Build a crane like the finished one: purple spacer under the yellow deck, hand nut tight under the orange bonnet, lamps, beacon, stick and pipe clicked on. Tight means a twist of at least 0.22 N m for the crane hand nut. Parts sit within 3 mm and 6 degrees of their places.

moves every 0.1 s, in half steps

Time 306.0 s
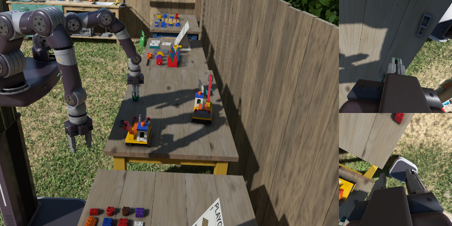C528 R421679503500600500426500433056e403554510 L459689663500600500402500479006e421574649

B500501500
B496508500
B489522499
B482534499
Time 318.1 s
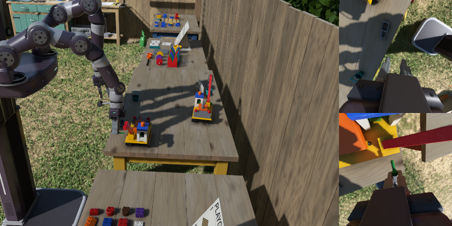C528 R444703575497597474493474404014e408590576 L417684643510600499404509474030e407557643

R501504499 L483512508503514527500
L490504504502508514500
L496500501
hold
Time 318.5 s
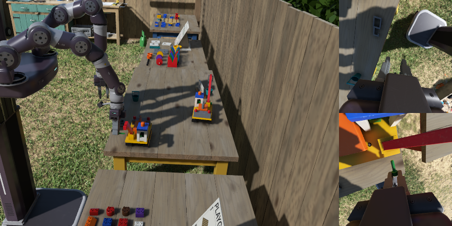C528 R444704575498597474493474404014e408591576 L415686644500600500402500479030e408559644

R499498499
hold
hold
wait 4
L497500500
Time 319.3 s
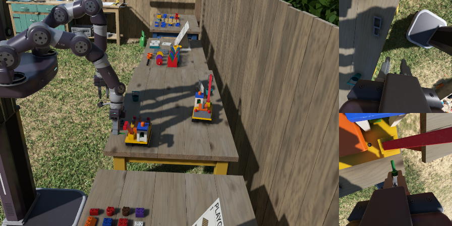C528 R444704575498597474493474404014e408591576 L415686644500600500402500479030e408559644

hold
hold
hold
R509502497500498500500
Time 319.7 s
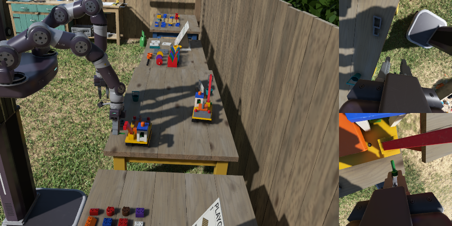C528 R444704575498597474494474404014e408591576 L415686644500600500402500479030e408559644

R517504498501496499500
R517504498
R514500498
R507498499
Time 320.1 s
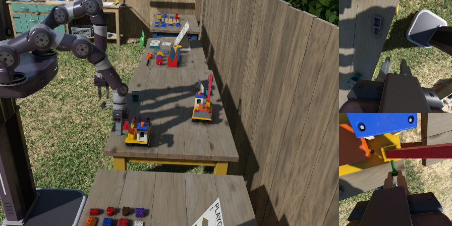C528 R448705574499597475495475403014e409593575 L415686644500600500402500479030e408559644

hold
hold
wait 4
R501500499500498500500
R506500497
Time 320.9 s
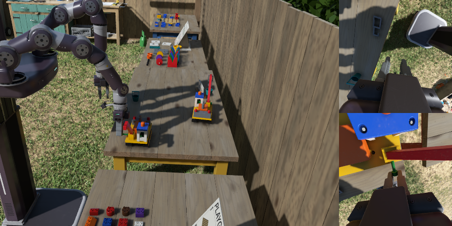C528 R448705574499597474496474403014e409593575 L415686644500600500402500479030e408559644

R511498498
R511498498
hold
R500498500
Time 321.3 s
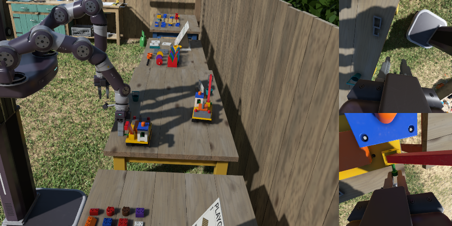C528 R451705574499597474496474403014e410595575 L415686644500600500402500479030e408559644

hold
hold
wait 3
R507498499
R516498499
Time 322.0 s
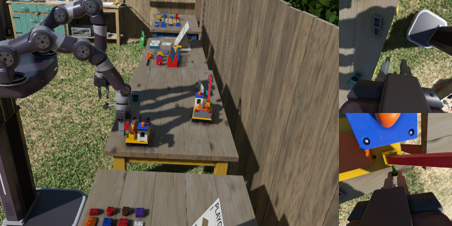C528 R452705574499597474496474403014e410595575 L415686644500600500402500479030e408559644

R518498499
R517498498
R514498498
R510498499
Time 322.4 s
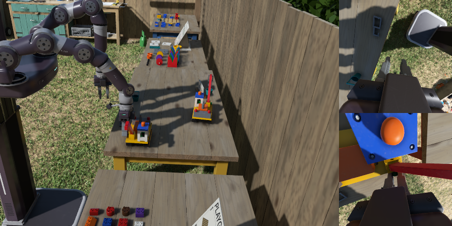C528 R456705574499597474496474403014e411598574 L415686644500600500402500479030e408559644

hold
hold
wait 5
R499498499500500500510
R499498499500500500509
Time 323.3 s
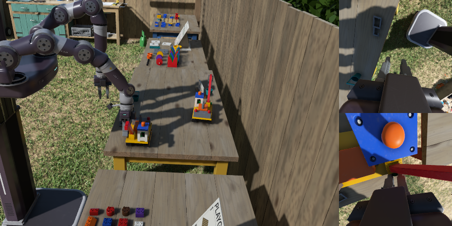C528 R456705574499597474496474403014e412598574 L415686644500600500402500479030e408559644

hold
hold
R494494500
R492484500
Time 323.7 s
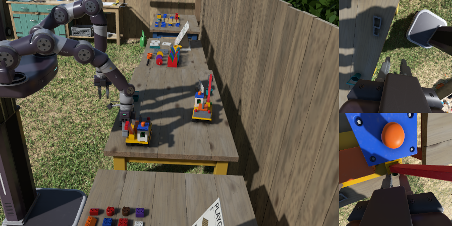C528 R456704574499597474496474403023e412598574 L415686644500600500402500479030e408559644

R489472500
R487466498
R486466500
R489468500
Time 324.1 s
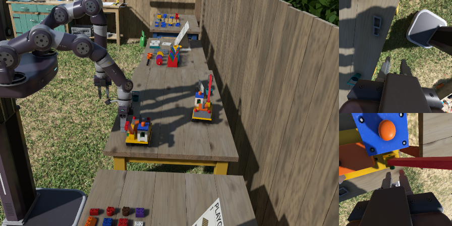C528 R454698574499597474496474403023e410590574 L415686644500600500402500479030e408559644

R490478498
hold
hold
hold
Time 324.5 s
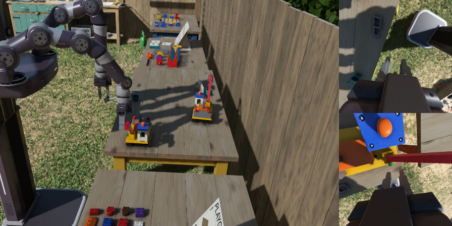C528 R453696574499597474496474403023e410588574 L415686644500600500402500479030e408559644

hold
hold
R496490507508490509516 L490484507
R491482514516478517500 L478470515
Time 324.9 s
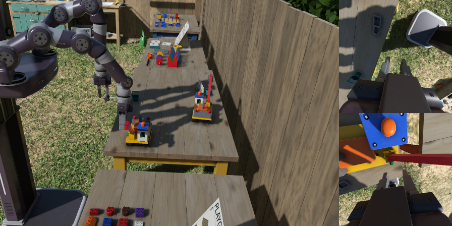C528 R453694575496597478502478402039e410587574 L414684645500600500402500479030e407558645

R486480526525466523500 L465464524
R485482536532458525500 L454466535
R483486546536454524500 L444474545
R484490556540450520500 L436482552500500503500
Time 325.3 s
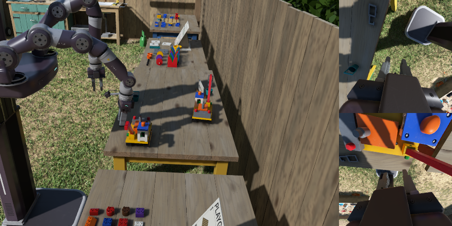C528 R449691584482598498536504407039e412586571 L403677653500600500402500479030e402551652

R486494560545450513500 L439490549
R486498560547450506500 L446498542
R486502560548450499500 L458506531
R487504562548452493500 L470510520
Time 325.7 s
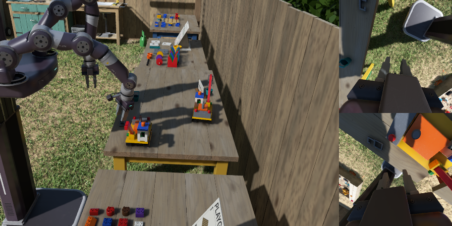C528 R447691598475594523567534434039e413589571 L393678662500600499402500479030e398550663

R490504562548454487500 L483506508
R490506562549456482500 L494500503
R490510559547458474500
R490514556548458469500
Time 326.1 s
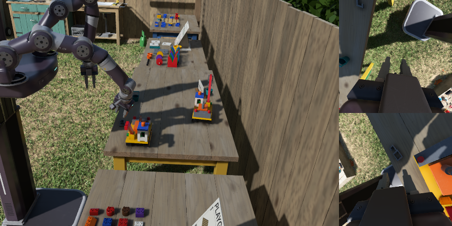C528 R445693611477586546589538474039e412593571 L392678663499600500402499479030e398552666

R491520555545460463500
R493524551542466460500
R494532544538470459500
R495538535532474458500
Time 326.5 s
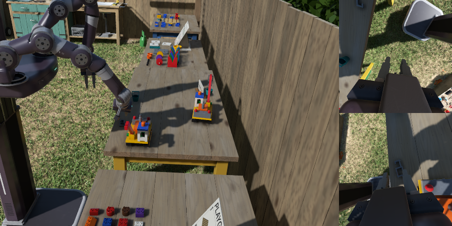C528 R444700622486574565599512508039e409603571 L392678663499600500402499479030e398552665

R495538527521482469500
R495534518512492483500 Le490502493
R496522507
R497506500
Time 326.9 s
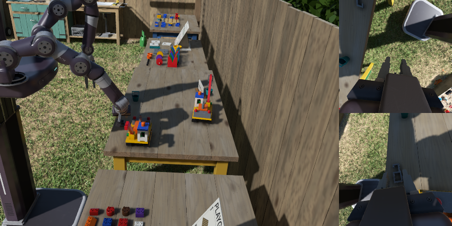C528 R444706626489570570599501514039e407612571 L392678663499600500402499479030e397552665

hold
hold
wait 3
R497518503500500497500 Le514502503
R497536508
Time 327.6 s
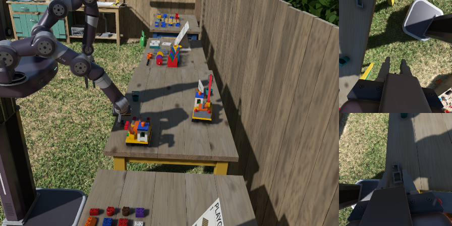C528 R444707626490571570599500514039e407613572 L392678663499600500402499479030e398551665

R495546513
R495546515
R497536514
R495526510
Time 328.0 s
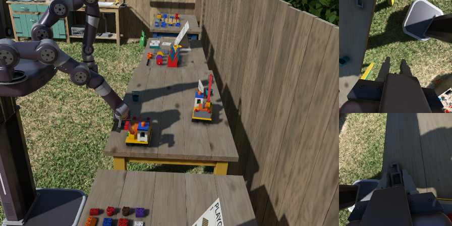C528 R443717630490571570599500514039e405625573 L392678663499600500402499479030e399552666

hold
R499502499
hold
hold
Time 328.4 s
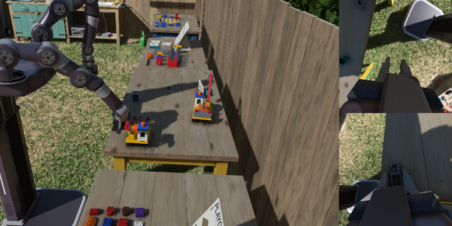C528 R443719630490571570599500514039e404627573 L392678663499600500402499479030e399552666

R497498497499500499461
hold
hold
R497498500
hold
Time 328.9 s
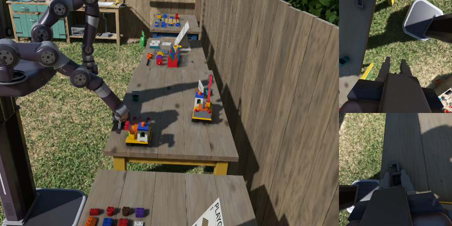C528 R443719630491571570599499514031e404627574 L392678663499600500402499479030e399552666

hold
hold
R499476499
R497452497500498500500
R497438497499494499500
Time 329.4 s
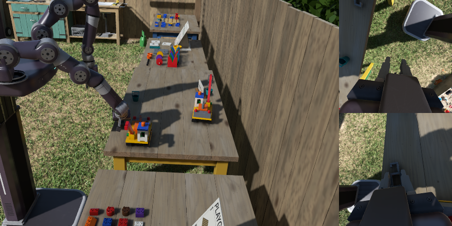C528 R443714630491571570599499514031e405621574 L392678663499600500402499479030e399552666

R496434496494490497500
R493424490483474491500
R493418481474456486500
R497420473467446482500
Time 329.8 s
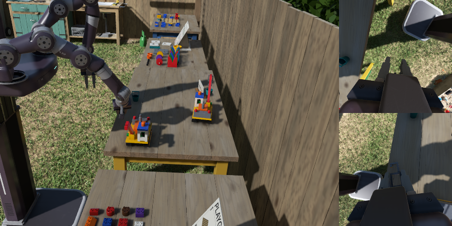C528 R442698628484579559594495533031e407603576 L392678663499600500402499479030e399552666

R498426466464444479500
R500434459464444479500
R503440453465444478500e497430523 L497498497e499500501
R504446449465444478500e492434521 Le499500499
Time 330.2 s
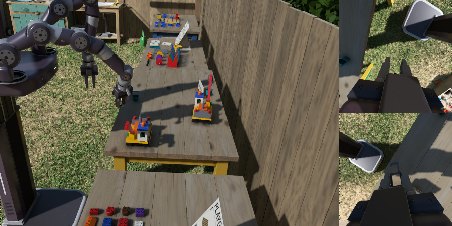C528 R443684620480594528572494570031e406585581 L392678663499600500402499479030e399552666

R507450446465444475500
R512454442470450471500
R516454441476458465500
R519456441494480453500
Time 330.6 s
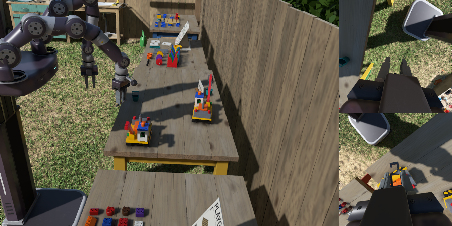C528 R446674608496600502541499591031e401571582 L392678663499600500402499479030e399552666

R521460444516502444500
R519464447523512445500
R518468450520512451500e456468453 Le501500501
R518474458517510459500
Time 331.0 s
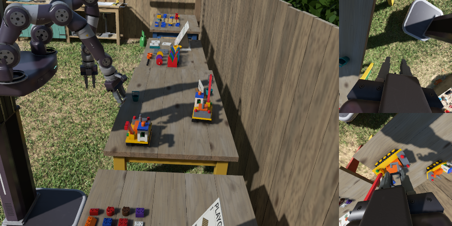C528 R451666597536592515539471587031e391558572 L392678663499600500402499479030e399552666

R514480468514508468500
R511484473508506473500
R506486478508506476500
R506488475509506478500
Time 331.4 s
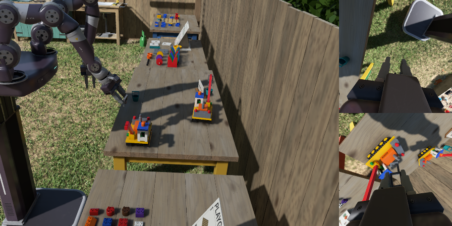C528 R453663591555581520535455582031e385558566 L392678663499600500402499479030e399552666

R508488471508508476500
R513482455511512462500
R517472440514514445500
R519470430515516437500
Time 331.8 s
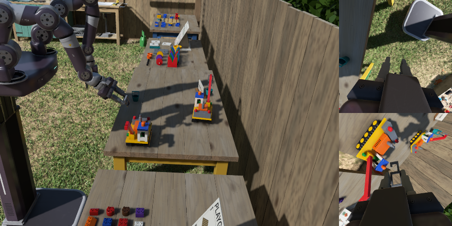C528 R456659582577560521526439575031e382562562 L392678663499600500402499479030e399552666

R518470426515518434500
R516472424512518434500e501586472 Le501500501
R515472425509518434500e519594474 Le504500502
R511476424498512439500
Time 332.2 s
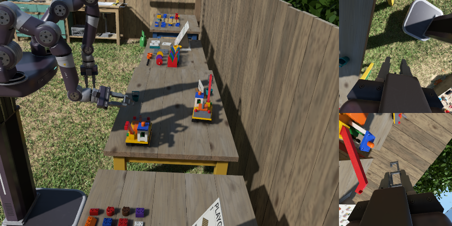C528 R460653566598514514501425566031e385578556 L392678663499600500402499479030e399552666

R509480422482506446500e547578453 Le503500500
R506488422463496458500e544560433 Le504502502
R508494424447490470500
R509498425440484480500
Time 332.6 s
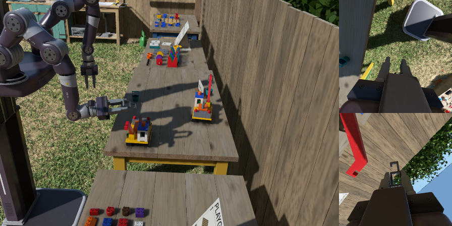C528 R463650550598486517478448582031e392591542 L392678663499600500402499479030e400552666

R508504427438480487500
R508510432438474495500
R506514439440470504500
R504520446445464511500
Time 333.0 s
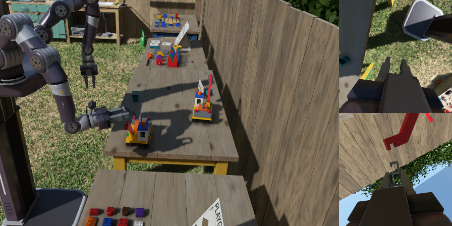C528 R465652534591494540459491591031e389592523 L392678663499600500402499479030e400552666

R503524453447458517500
R501526463454454521500
R498528472458452523500
R495530480461450526500
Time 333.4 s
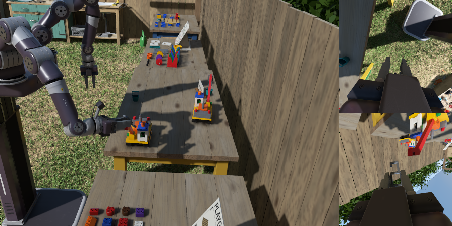C528 R465658525571524566430513571031e390590512 L392678662499600500402499479030e400552666

R492532488464448526500
R489534497467446526500
R487536504468446527500
R487536512470446526500
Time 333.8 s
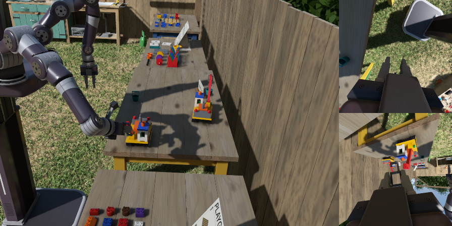C528 R464666523534554577406510534031e398594510 L392678662499600500402499479030e400552666

R487534518471450522500
R491530522480464516500
R494526525490480510500
R495516518497492503500
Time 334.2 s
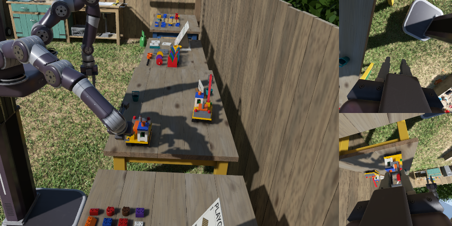C528 R462673528504568573400500506031e406602514 L392678663499600500402499479030e400552666

hold
R496498501499500499500
hold
hold
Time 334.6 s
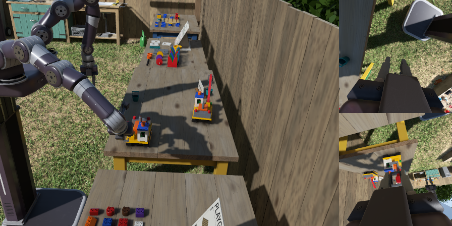C528 R462674528504569573400501505031e406602514 L392678662499600500402499479030e400552666

hold
hold
R495502510500498500500 Le508502503
R494506517501498501500
R495504518
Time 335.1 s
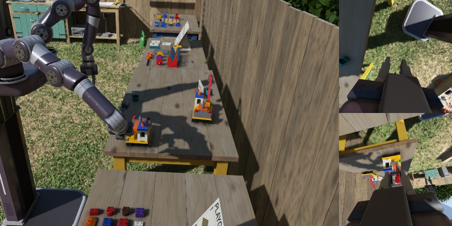C528 R462675530503568573400500504031e406602515 L392678662499600500402499479030e401552666

R495502518
hold
hold
hold
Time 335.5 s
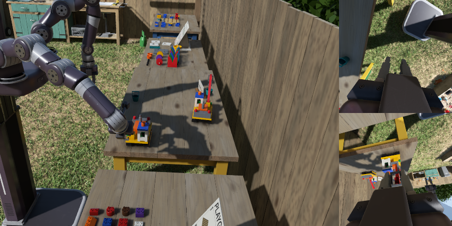C528 R461675532503568573400500504031e406601516 L392678663499600500402499479030e401552666

hold
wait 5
R497498503
hold
hold
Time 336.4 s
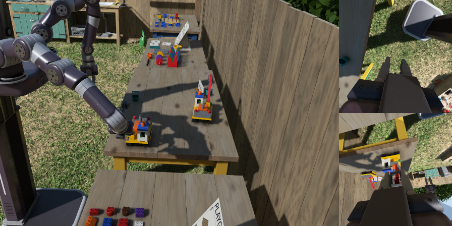C528 R461676532503568573400500504031e406601516 L392678663499600500402499479030e401552666

hold
R497496511499500501500
R498498521
R498498527
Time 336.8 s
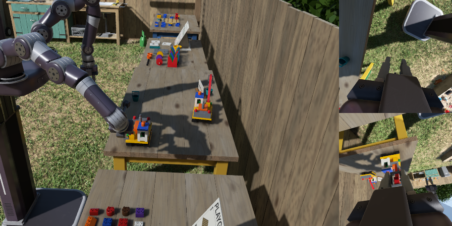C528 R461676535502569573400499504031e407600518 L392678662499600500402499479030e401552666

R498498527499500499500
R498496516
R498498504
R497502500
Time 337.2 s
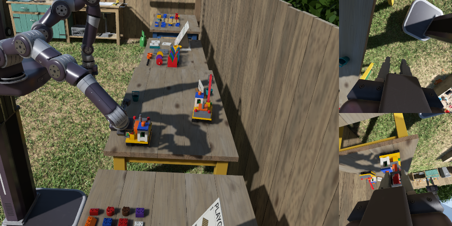C528 R461676538503569572400500504031e407598520 L392678663499600500402499479030e401552666

R497508500
R499510501
R499510501
R499508501
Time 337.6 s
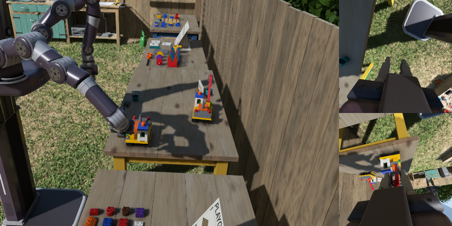C528 R462678538503569572400500504031e407600520 L392678663499600500402499479030e401552666

R499506501
hold
hold
hold
R496502504
